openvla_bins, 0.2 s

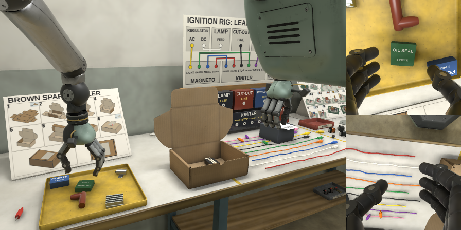R 370 24 846, 1 97 24, -83 15 -54, 45, tips 0 -32 145, 23 31 147, 0 31 147, -23 31 147. L -278 163 742, -1 97 26, -100 1 -6, 69, tips 0 44 145, 23 -43 146, 0 -42 147, -23 -42 146. Base. Camera 416, -1 -97 -25

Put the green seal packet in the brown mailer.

128 128 128 128 128 128 92 128 128 128 128 128 128 128 128 128 128 128 128 129 151 134 128 130 128 141 128 128 128 128 128 128 128 128 128 128 128 128 128 128 128
